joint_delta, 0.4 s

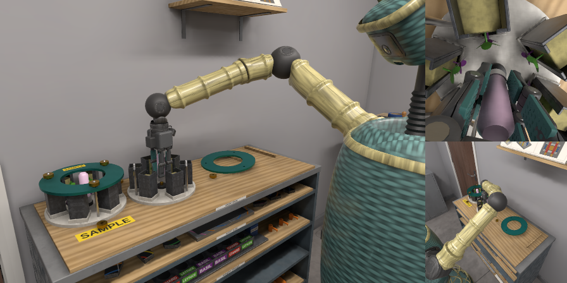R joints 126 19 54 91 -54 -71 -26, 776 -6 968, 0 1 -100, -99 16 0, 25. Torso joints 511. Base. Camera 46 690 1362, 56 -78 -28, -81 -59 0

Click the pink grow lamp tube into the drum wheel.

R496499495503497509501492 B500500500
